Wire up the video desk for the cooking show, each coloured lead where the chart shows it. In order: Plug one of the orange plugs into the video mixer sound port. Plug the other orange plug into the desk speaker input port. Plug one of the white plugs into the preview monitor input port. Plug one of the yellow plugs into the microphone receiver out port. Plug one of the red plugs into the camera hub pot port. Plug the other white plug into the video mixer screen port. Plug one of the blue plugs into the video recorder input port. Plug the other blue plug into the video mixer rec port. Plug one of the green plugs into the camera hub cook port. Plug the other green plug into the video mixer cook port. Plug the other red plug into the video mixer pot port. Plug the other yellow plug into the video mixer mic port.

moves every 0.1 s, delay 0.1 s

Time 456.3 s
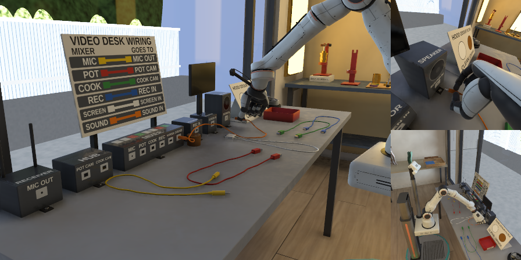C514 R551585622465592516541500591000t522552655i527577658m510564588r485562579l468560572e627467528

R492500501499512496500t503518491i504481487
R493500502499511496500t504520490i505479485
R493500502499507497500t503520490
R494500503500504498500
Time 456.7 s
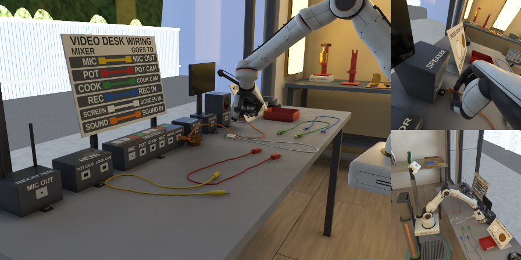C514 R548585623475595520557498582000t522553655i526577658m510564588r485562579l468560572e619472530

R497499502
Rt503516492i504483488
Rt502511495i503487491m500501499r500501499l500500499
Rt501508497i502489493
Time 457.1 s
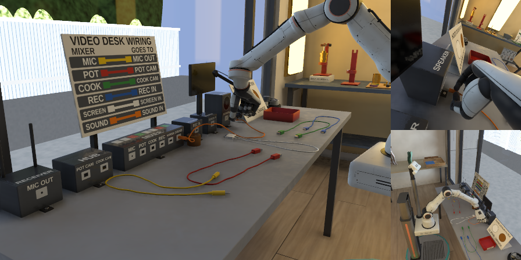C514 R546585624477595520560497580000t522553655i526577658m510564588r485562579l468560572e616475531

R500499500r500500499l501500500
R498499502499500501500m500500501r500499500
R497499504
R497499504
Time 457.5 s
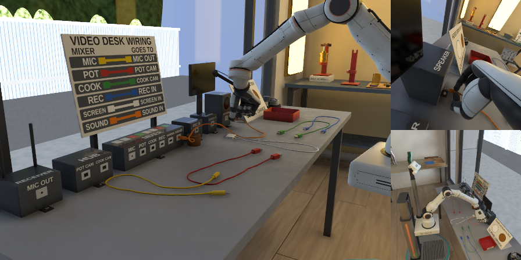C514 R545585624477595520560498580000t521552655i526577657m510565588r485562578l468560571e616475531

R498499502500499500500
R498499501
R498498501
R498499502
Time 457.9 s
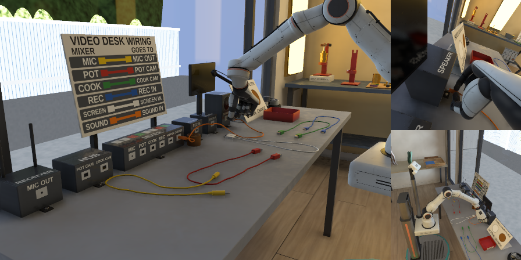C514 R544585626477595519559498580000t521552655i526577658m510565589r485561579l468560571e615476532

R497499502t502510496i503488492l501500501
Rt502512495i503486491
Rt502514494i503484490
Rt502516492i503483488
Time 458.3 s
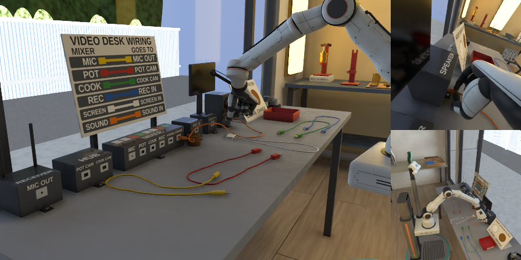C514 R543585626476595519559498580000t522552655i527577658m510565589r485561579l469560572e615477532

Rt503517492i503481487
Rt503519490i501480486
R500499500i503479485
R499499501t504515493i504483488
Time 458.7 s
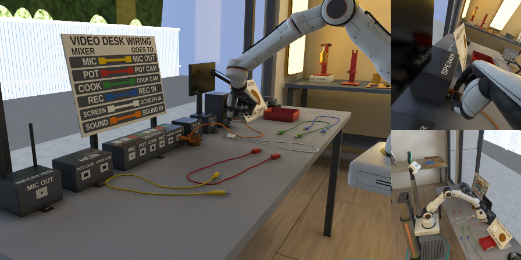C514 R542585626476595519559498580000t520553655i526577658m510565589r485561579l469560572e615477532

R498499501t503510495i503487491m500500498r500501499l500500499
R496498501500500499500m500500499
R496498502t503512495i503485490l501500500
R495498502500499499500t504514494i503483489m500500501l501500501
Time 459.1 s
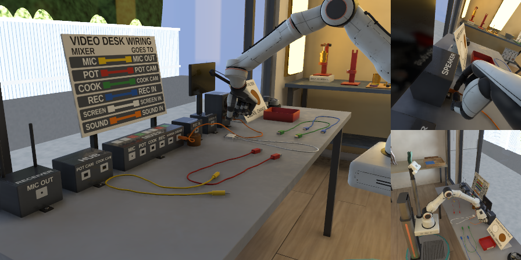C514 R542585627477595519560498580000t520553655i527577657m510565587r486562578l468560571e614477532

R494498502t505516493i504481488r500500501
R494498503t505518491i504480486
R493498503t506519491i505479485
R493498504
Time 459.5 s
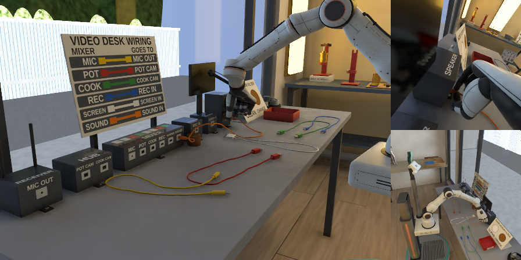C514 R542585627478596519560498580000t520553654i526577657m510565588r486562579l468560572e613478533

R494499503
R493498503
R492498504t507520490i504480488
R491499504
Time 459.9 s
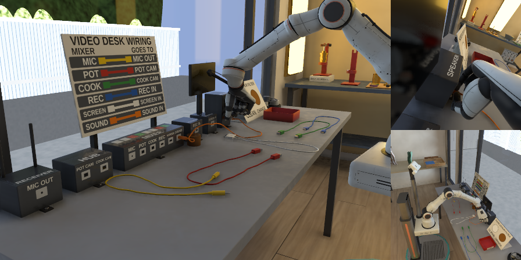C514 R541585628478596519560498580000t519553654i526577657m510565588r486562579l468560572e613479533

R491499504
hold
hold
R495498501
R499498499
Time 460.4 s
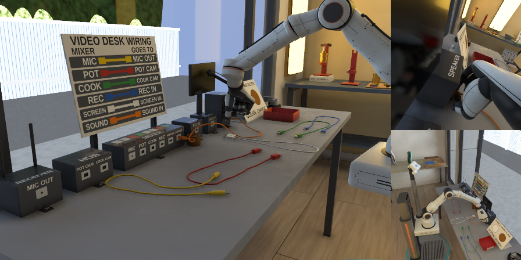C514 R540585628478596519560498580000t518554654i527577658m510565588r486562579l468560572e612480533

R501499498
R502499498
R502498498
hold
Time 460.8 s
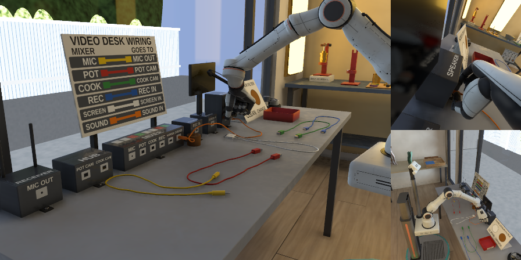C514 R541585628478596519559498581000t519554654i527577658m510565588r486562579l468560572e613479533

hold
R501499498
Rt505515492i502485490
R501499499t502505498i501494497
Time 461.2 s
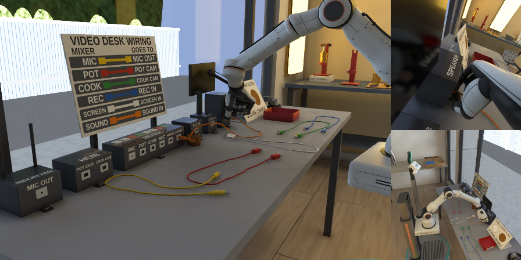C514 R541585627478596519559498581000t520554655i527577658m510565588r486562579l468560572e613478533

Rt500499500i501500500
Ri501501500
R501499499t500498500i500502500
Rt500497500i500503500
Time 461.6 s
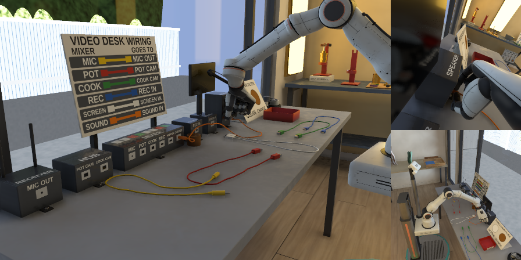C514 R541585627478596519559498581000t520552655i527578658m510565588r486562579l468560572e613478533

Rt501494500i499507499m500499503r500499502l500499502
Rt502494500i498510499m500498509r500500505l501496504
Rt503497500i498506499m500497510r500498506l501497507
Rt503499500m499498510r500497509l502497506
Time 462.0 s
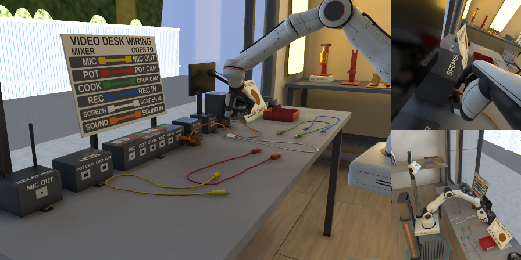C514 R541585627478596519559498581007t521547655i526586657m510563592r486561582l468558574e613478533

Ri500499500m499500508r500497507l501499507
Rm500500503r500499503l501500505
Rt501500500m500500503r500500503l501500503
R500499500i500499499m500500502l500500502
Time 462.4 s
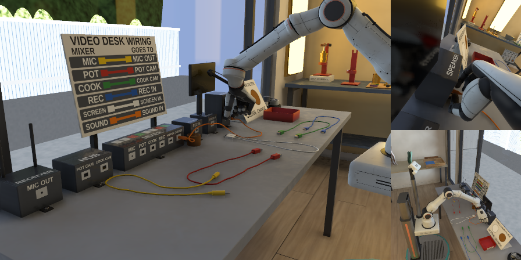C514 R541585627478596519559498581008t523546655i525588657m509562603r486558591l470555583e613478533

hold
Rr500499502l500500501
hold
hold
R505491497
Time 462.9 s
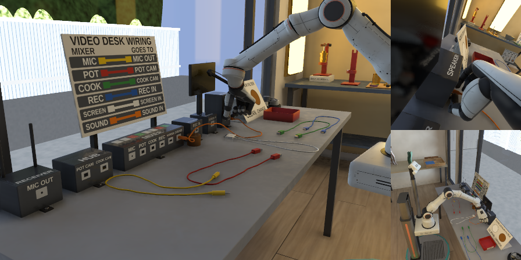C514 R541585627478596519559498581008t524546655i525587656m509561605r486557594l469555585e613479533

R510483492
R512479480500498501500
R512481469500496501500
R508487461500495501500
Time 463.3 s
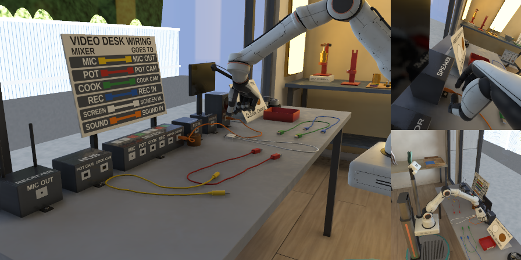C514 R544578621477595519557498582008t524546655i525587656m509561605r486557594l469555585e617473529

R504495458500495502500
R502501456500494502500
R501502456499494501500
R501504456499494501500
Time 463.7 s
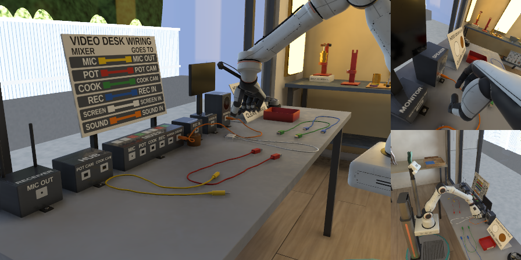C514 R546577603473595518550498587008t524546655i525587656m509561605r486557594l469555585e625464519

R501506457499495502500
R501509462499495502500
R501511469499496501500
R501514480
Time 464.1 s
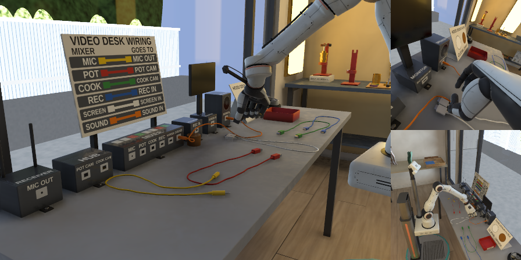C514 R545580585469594516544500590008t524546655i525587656m509561605r486557594l469555585e630460511

R500514490
R500509497
hold
hold
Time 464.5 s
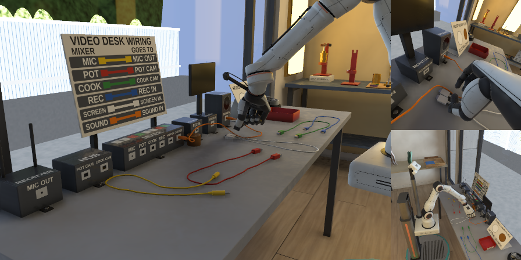C514 R545585581469594515543500590008t524546655i525587656m509561605r486557594l469555585e628461510

hold
R497492500500499500500
R493484500
R488478500500498500500
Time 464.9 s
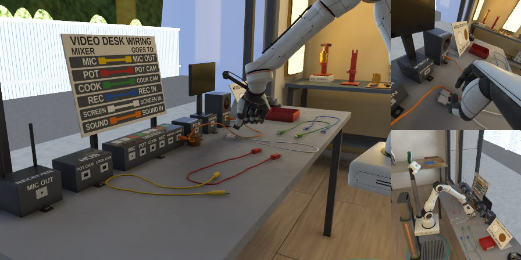C514 R544583581469594514542500591008t524546655i525587656m509561605r486557594l469555585e628461510

R484477501500497499500
R478483502499498498500
R473491504498499497500
R470497505498500497500
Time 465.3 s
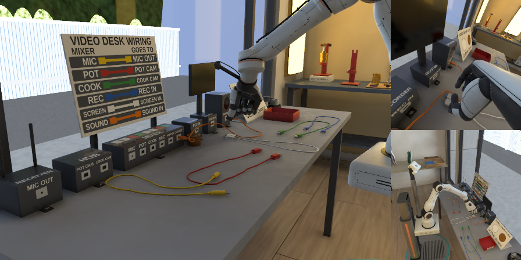C514 R536575581471595513540500592008t524546655i525587656m509561605r486557594l469555585e628461510

R470499505499500497500
R472502504499500497500
R474507504499499497500
R484517504499498498500
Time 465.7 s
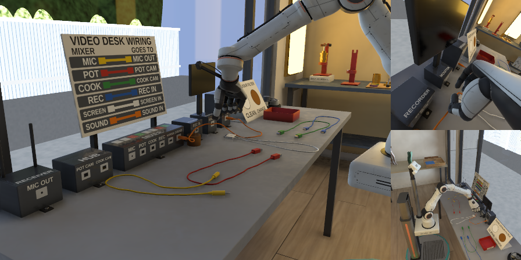C514 R523575583476597510540500592008t524546655i525587656m509561605r486557594l469555585e617468513

R493524503499498498500
R501526500499498498500
R507525497499497498500
R516516491499497498500
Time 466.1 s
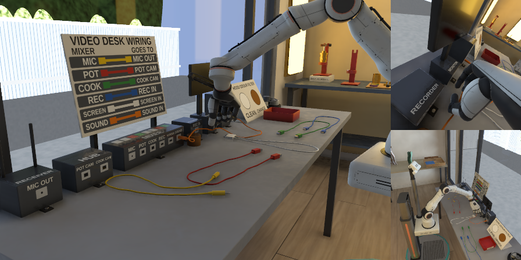C514 R520586584481598508537500593008t524546655i525587656m509561605r486557594l469555585e609474516

R522505487499497498500
R525500484499497498500
R526501484499497497500
R526501484499497497500
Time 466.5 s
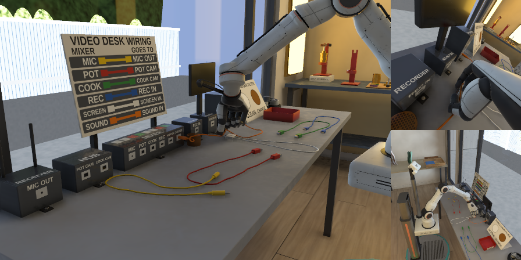C514 R529590578484598506532500595008t524546655i525587656m509561605r486557594l469555585e613471514

R526500483499498497500
R526500483t500501500
R526501483499500499500
R526502483
